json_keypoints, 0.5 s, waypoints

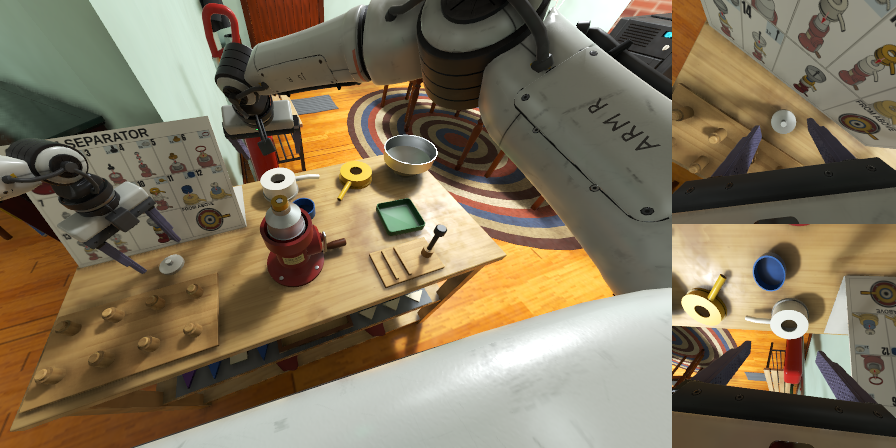R 685 5 179, 54 -4 -84, 6 100 0, 120. L 529 321 56, 0 0 -100, 75 -66 0, 85. Base. Head -15 52. Camera 143 -20 521, 60 -16 -78, -26 -96 0
{"right": {"points": [620.1, 9.6, 280.3, 680.7, -64.6, 179.7, 689.5, 75.1, 179.3]}, "left": {"points": [528.8, 320.6, 176.1, 568.7, 286.3, 56.1, 489.6, 355.4, 56.0]}, "base": [0.0, 0.0, 0.000], "head": [-0.267, 0.901]}

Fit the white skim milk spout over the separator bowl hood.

{"right": {"points": [672.3, -27.3, 175.2, 779.4, -47.3, 89.0, 710.7, 74.7, 89.0]}, "left": {"points": [529.0, 320.6, 176.2, 568.8, 286.3, 56.2, 489.8, 355.4, 56.2]}}
